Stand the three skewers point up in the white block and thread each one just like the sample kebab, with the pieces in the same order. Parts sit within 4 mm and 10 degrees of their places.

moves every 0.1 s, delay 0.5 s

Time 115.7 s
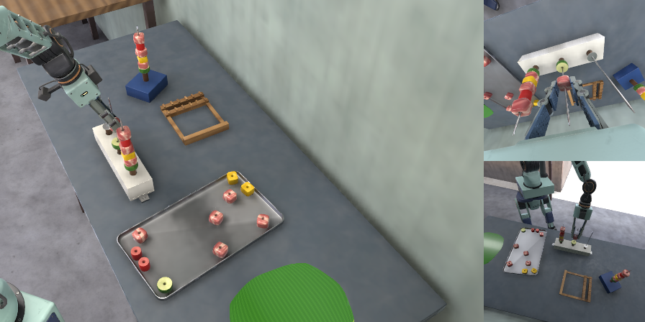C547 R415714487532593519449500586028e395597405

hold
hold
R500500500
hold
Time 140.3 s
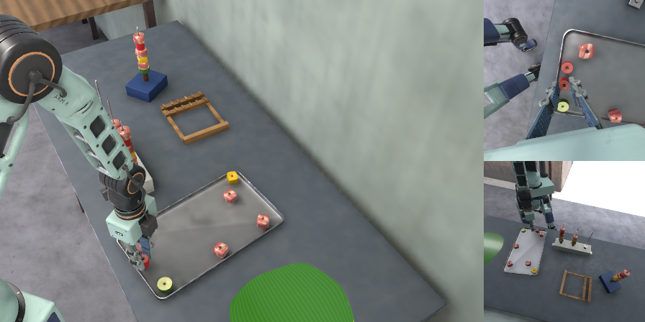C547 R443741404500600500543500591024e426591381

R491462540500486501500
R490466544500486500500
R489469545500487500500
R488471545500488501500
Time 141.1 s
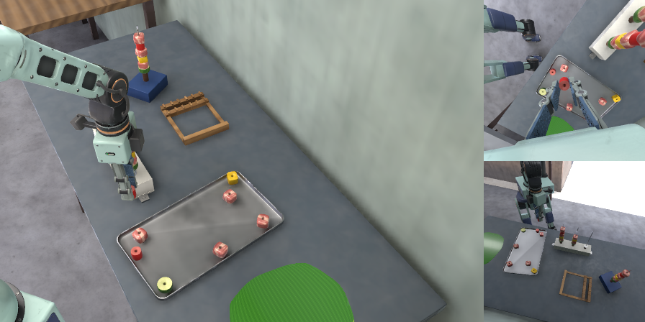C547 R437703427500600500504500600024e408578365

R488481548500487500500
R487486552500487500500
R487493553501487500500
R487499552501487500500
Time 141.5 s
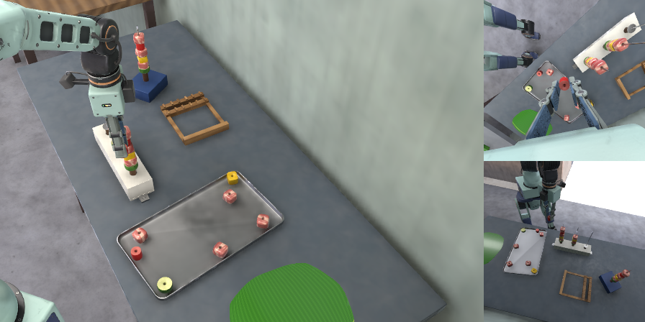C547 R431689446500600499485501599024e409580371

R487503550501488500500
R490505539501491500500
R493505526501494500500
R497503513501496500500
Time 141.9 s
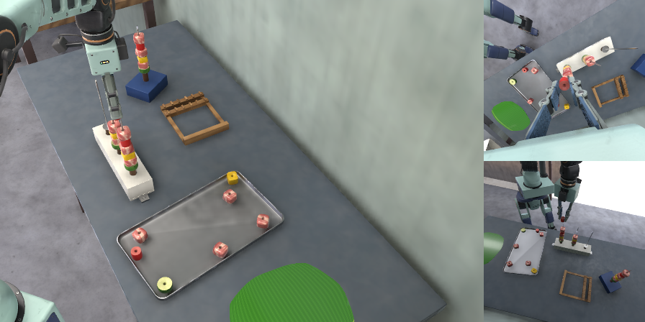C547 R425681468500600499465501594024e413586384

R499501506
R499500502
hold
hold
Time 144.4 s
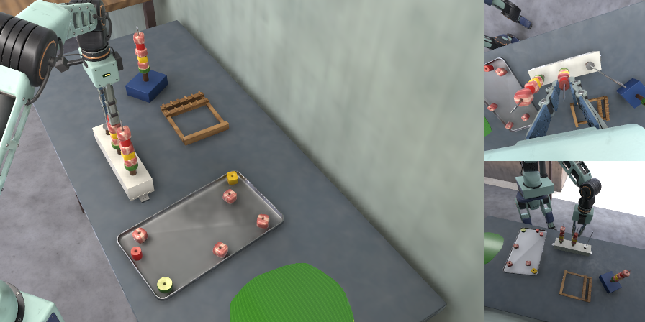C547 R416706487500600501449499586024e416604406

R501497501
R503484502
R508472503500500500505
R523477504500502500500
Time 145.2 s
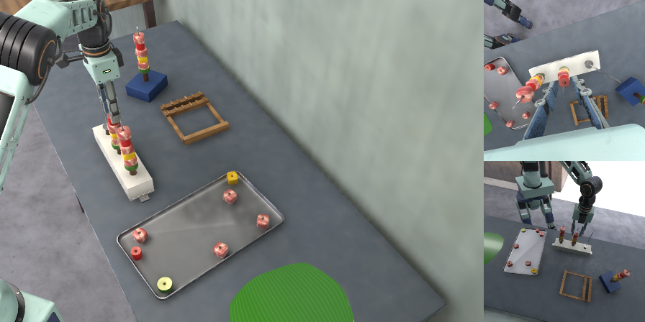C547 R417702488500600501449499586037e416603406

R532520459501516500500e513486476
R532520459500516500500e513489477
R531519459500516500500e510492481
R531520458500517500500e509493483
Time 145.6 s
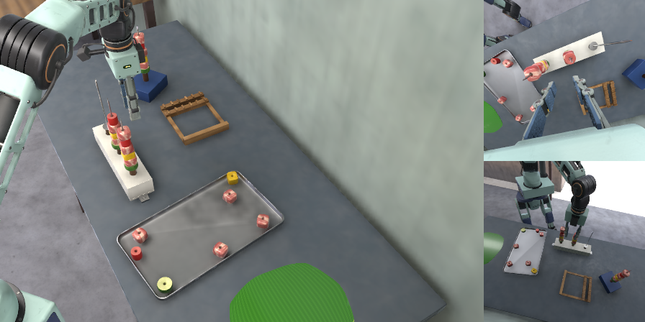C547 R432700485500600500459500591042e420604404

R530520459499517500500e510495485
R531520459499516499500e511497486
R531521459500516499500
R531521459500516500500
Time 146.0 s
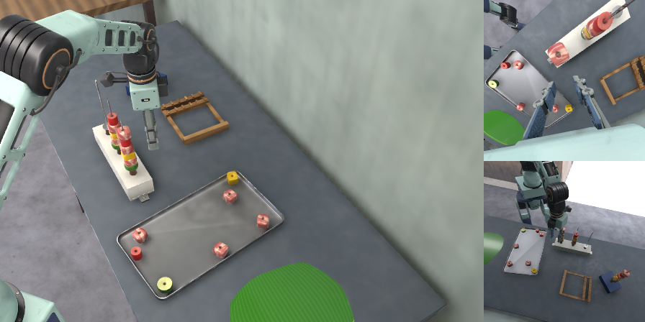C547 R446709467500600501483499598042e425598394

R531520459499516500500
R531521459499516500500
R530520460500516500500
R529520460500516500500
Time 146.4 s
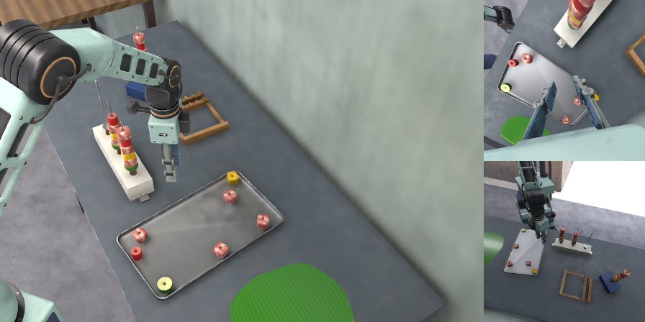C547 R460718449500600500508500600042e430596387

R529519461500515499500
R523515469500512499500
R515510479500508500500
R508505490499505500500
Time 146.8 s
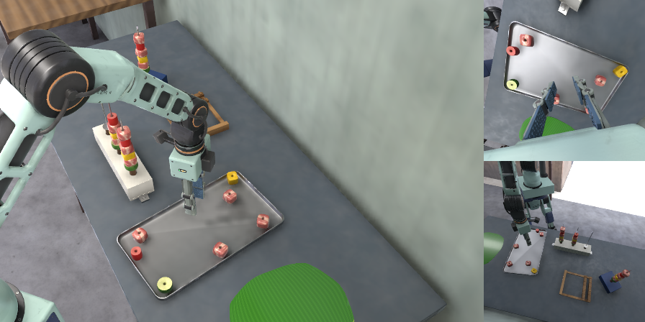C547 R474727432500600500532500595042e436597382

R503502496
hold
hold
hold
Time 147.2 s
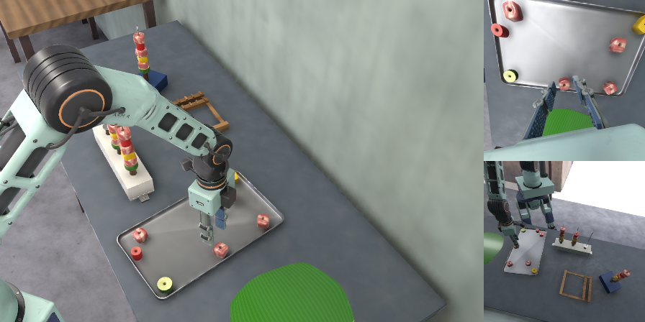C547 R485735417500600501551499586042e443600377

R501510500
R501520500
R501524500
R501521500e510513503
R501516500
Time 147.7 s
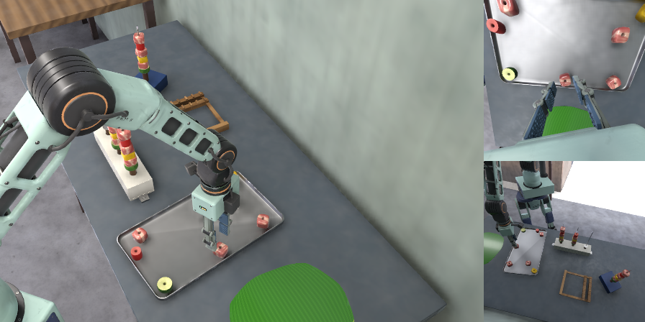C547 R486736415500600500554500584042e444600377

R500511500
R499506500
R500502500
hold
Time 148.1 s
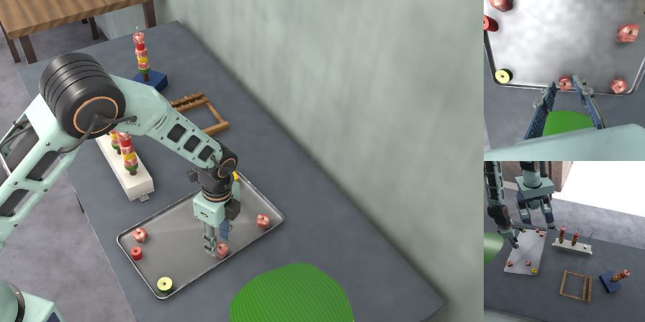C547 R487743415500600500554500584042e447605379

R500500500500499500482
hold
hold
hold
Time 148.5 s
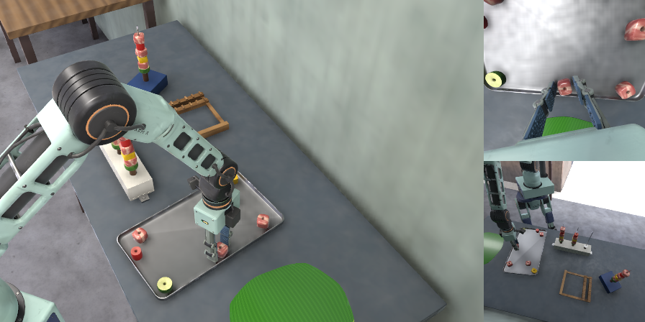C547 R487748415500600500554500584042e449608380

hold
hold
R500497500
R500485500500497500500
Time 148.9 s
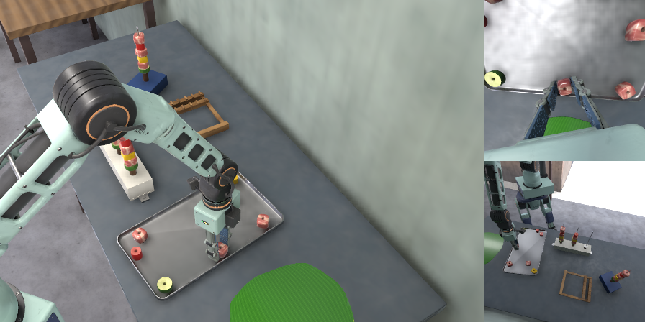C547 R487748415500600500553500585030e449608380

R499471502500492500500
R490464511500489500500
R482464522500488500500
R475469528500487500500
R472472532500487501500
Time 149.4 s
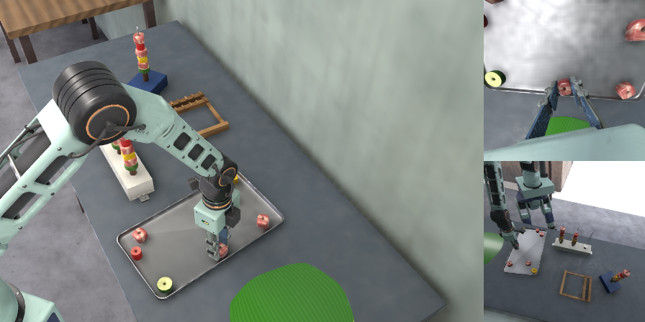C547 R487747415500600500553500585029e449608380

R471473532500487501500
R472473533500487501500e485491504
R472473533500487500500e486492504
R471473533500487500500e486493505
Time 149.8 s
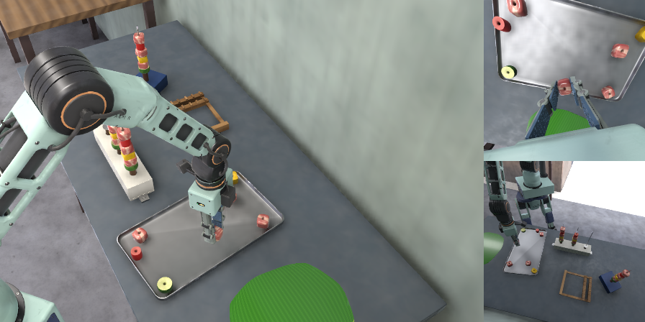C547 R483733420501600500540499592029e442599377

R471473533500488500500
R472474532500488501500
R472474533500487501500
R472474532500487500500
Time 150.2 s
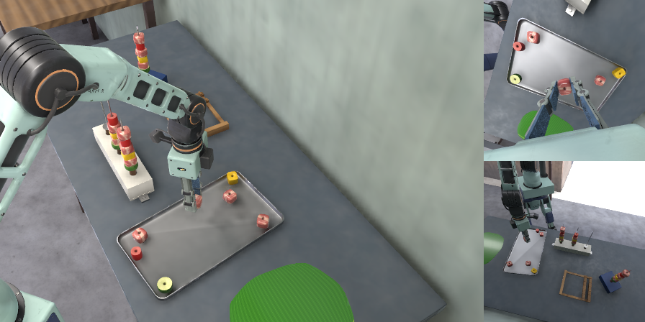C547 R470721434500600500520500598029e433594379

R471474533500488500500
R471473533500488500500
R471474533500487501500
R471474533500487501500
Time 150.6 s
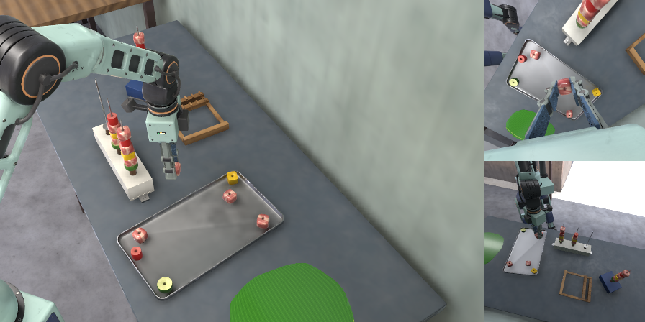C547 R457709448500600500501500600029e427591382

R471476533500487500500
R470478534500487500500e495510517
R469485536501487500500
R470493534501488500500
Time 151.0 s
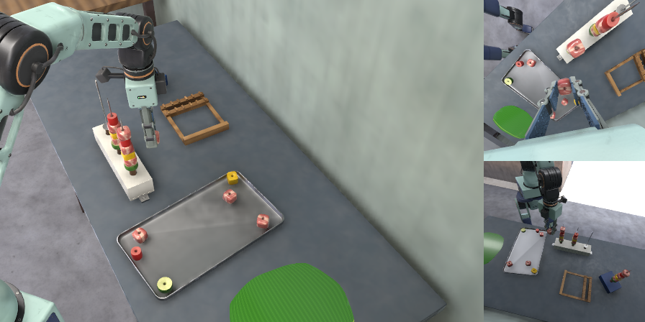C547 R444697462501600500482500598029e422591386

R476498526500491500500
R485501517500494500500
R493501510
R496501505501499500500
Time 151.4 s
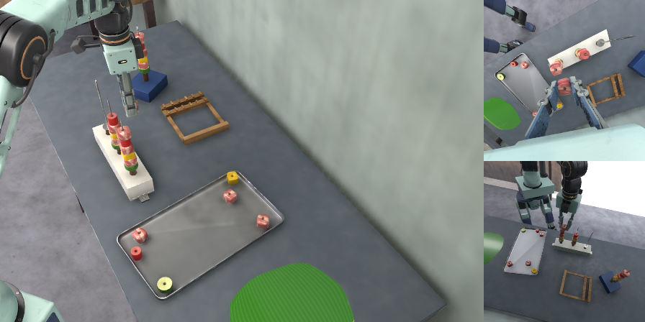C547 R430686476500600500462501593029e418594393

hold
hold
hold
hold
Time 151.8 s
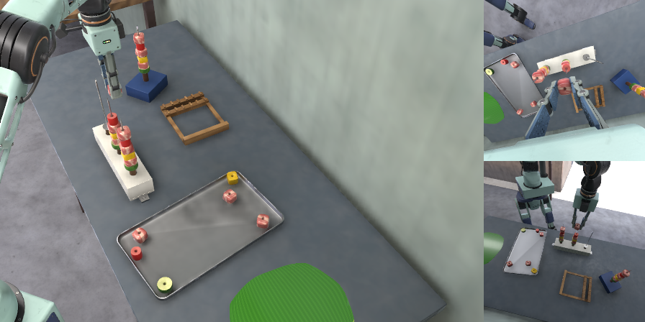C547 R420684488500600499449501586029e416600402

hold
R494501496
R488503493500500501500
R489505494
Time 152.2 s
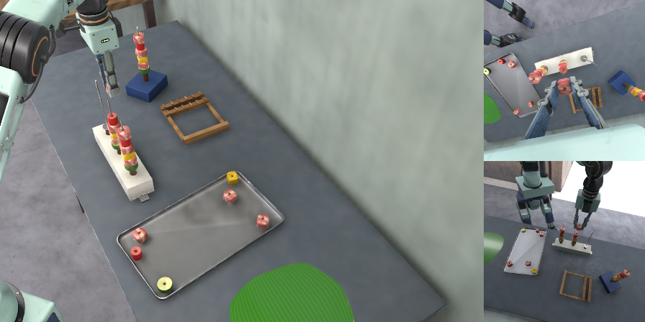C547 R419684489500600500449500586029e415601403

R494507497
R498509499
R499510500
R500515500
R500521500
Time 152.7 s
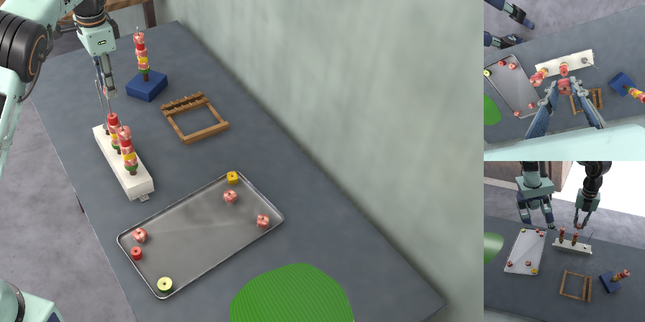C547 R416685488500600500449500586029e414599402

R500526500
R500526500
R499520499
R499512500e504505503
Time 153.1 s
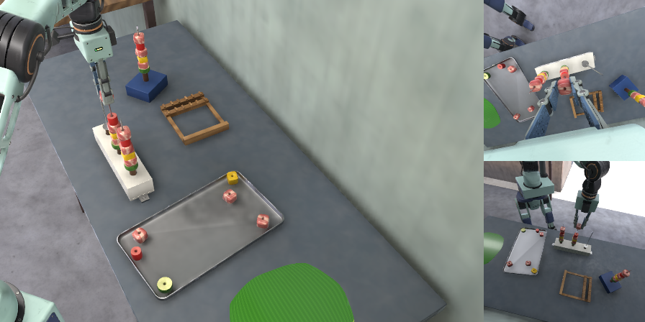C547 R415689487500600500449500586029e414599402

R500505500
hold
hold
hold
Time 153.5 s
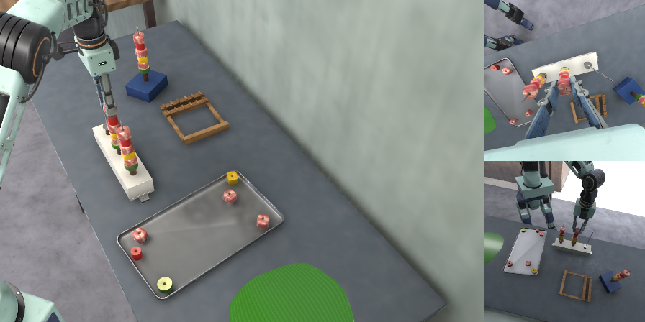C547 R415699487500600500449500586029e415602404

R500501500499500500514
hold
hold
hold
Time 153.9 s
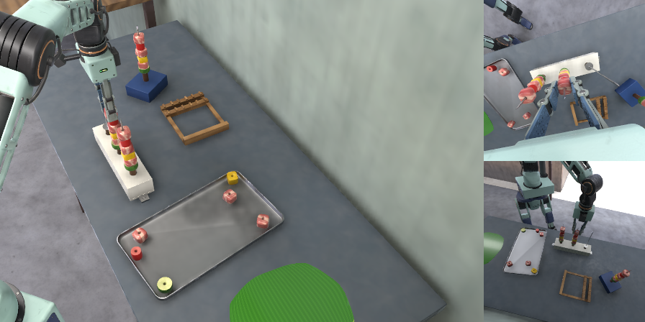C547 R415702487500600500449499586029e416603405

hold
hold
R499491499
R496475498
R485471491
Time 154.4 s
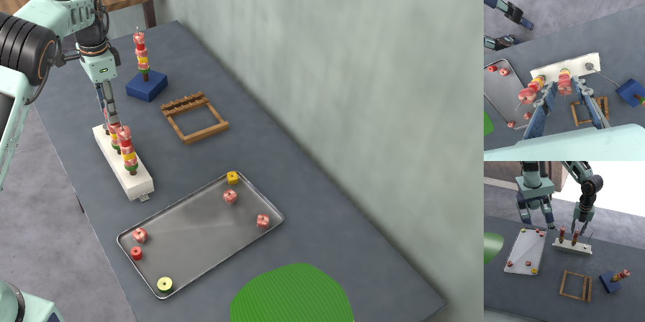C547 R415703487500600499449500586043e416603405

R467481481
R462493473500502500500
R471500469500505499500
R486505470501510498500
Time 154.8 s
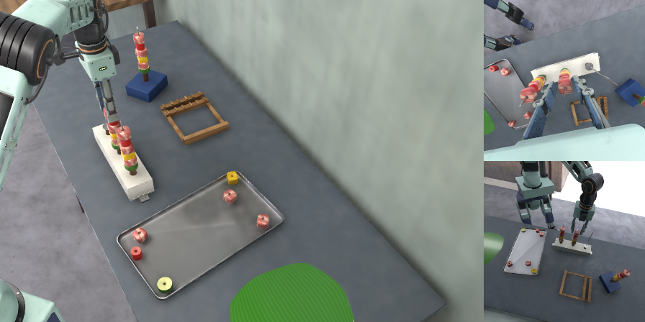C547 R414700487500600499449500586043e416603405

R499508474501515498500
R509509477500518498500
R515511478500519497500
R517511477500518497500e499493489
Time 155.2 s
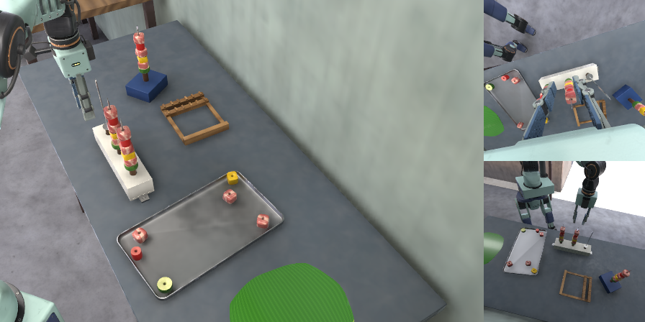C547 R402693477500600500450500587043e410594397

R517511477500518497500
R518512476500518497500
R517512476500518497500
R517511477499518496500
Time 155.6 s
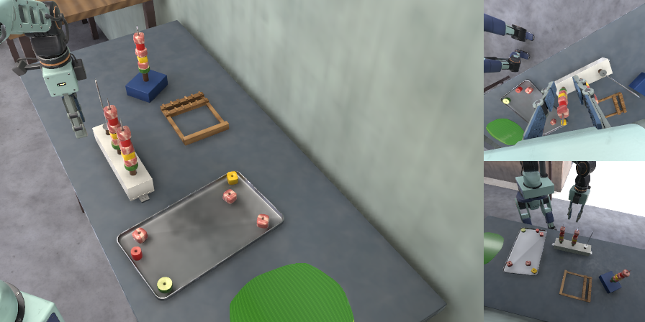C547 R403697466504600501472500596043e405587389

R518512477499519496500
R517512477499519497500
R517512476498518497500
R517511477498518497500
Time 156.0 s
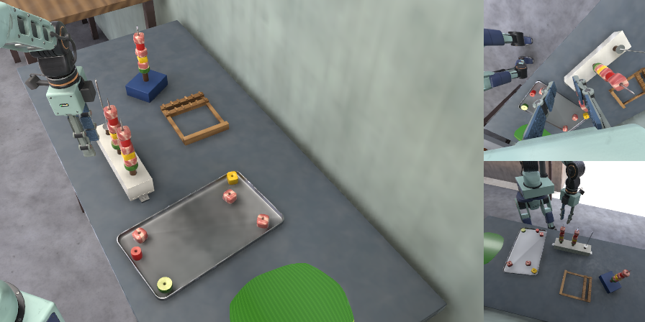C547 R410702456509600500500500600043e404584384

R517512476498519496500
R518512476499518496500
R517512476498518497500
R517511476498518497500
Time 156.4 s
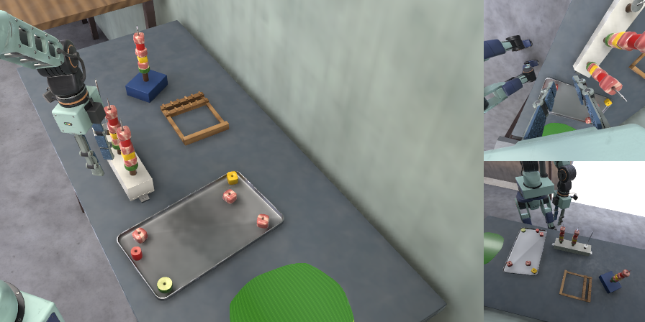C547 R418708445513599496528500596043e403583382

R517512476498518497500
R517512475497519497500e509504504
R517512476497519498500
R517512477497518498500
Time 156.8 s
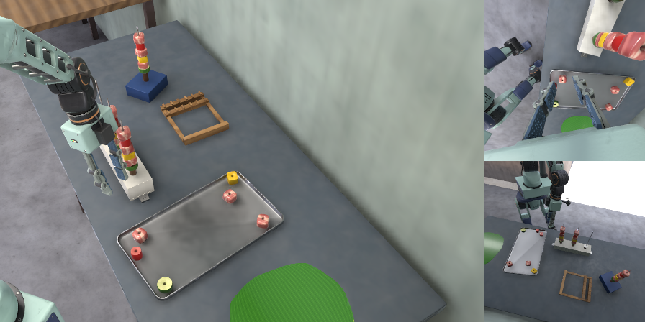C547 R426713435516598490554500584043e403583382

R517512477497518498500
R517512477497518498500
R517512476497518498500
R516511476497518498500
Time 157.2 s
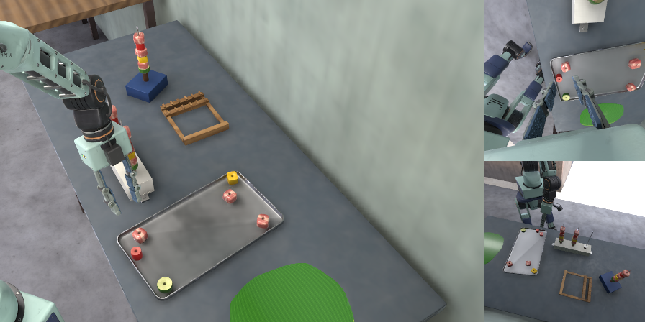C547 R434718425515597482576500565043e406584383

R517511476497519498500
R517512476497519499500
R517512476497518499500
R517512476497518499500
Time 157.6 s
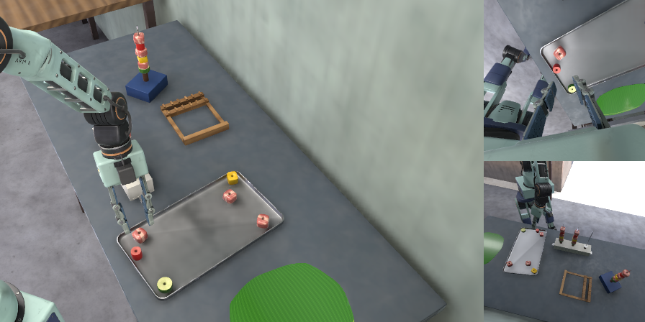C547 R442724415511596474591501542043e410586386

R517512477497518500500
R514510480497515500500
R510507485498511500500
R506504490498507500500
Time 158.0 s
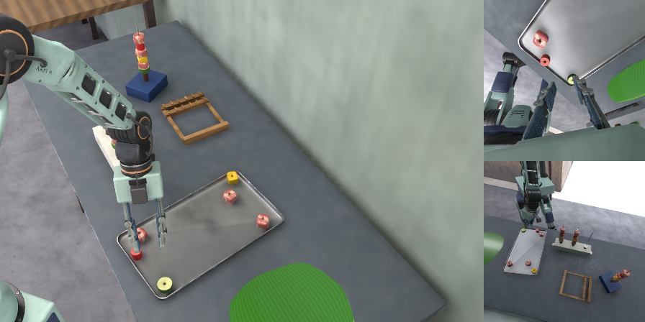C547 R449729404504594468599500514043e415590389

hold
R501501500500501499500
hold
R500500500500500500500
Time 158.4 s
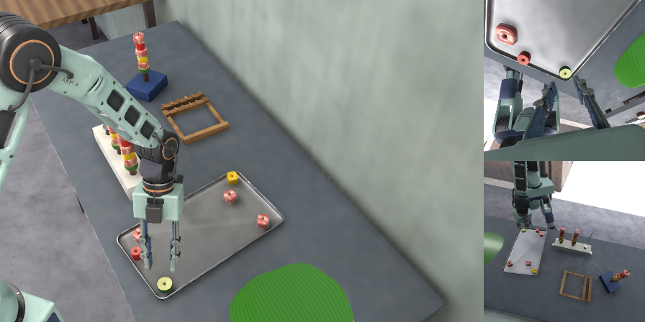C547 R456734395496593463599501489043e423595391

hold
hold
R499511499
R499521499e511512508
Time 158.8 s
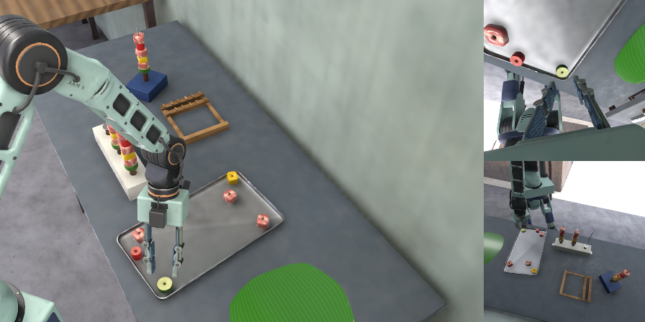C547 R457735393494593463599500484043e425596392

R499524499
R500521500
R500517500
R500512500
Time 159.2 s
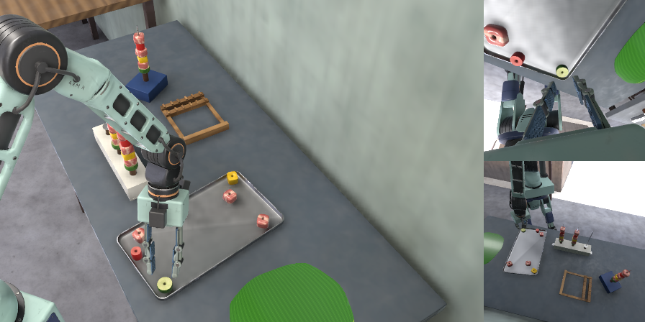C547 R457735393494593463599500485043e425596392

hold
R499501500
R500500500501500500487
R500500500
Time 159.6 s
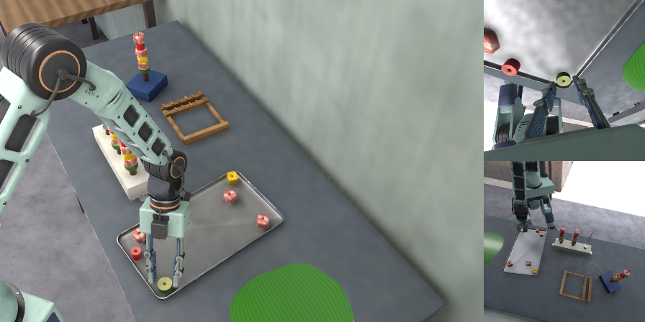C547 R457745393494592462599500484043e429602396

hold
hold
R500498500
R500485500500495500500
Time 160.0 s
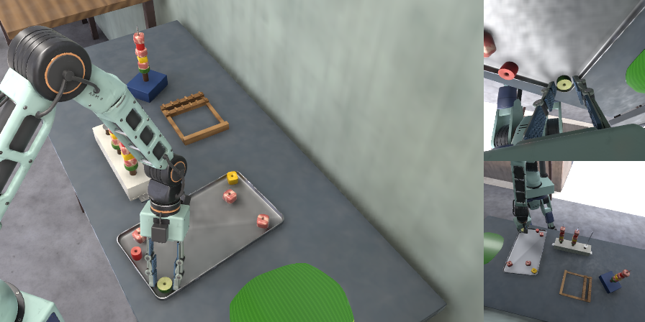C547 R457747393494593463599500485042e430604398

R501471501500489500500
R500461502500485500500
R499457503499483500500
R498457507499482500500e476474476
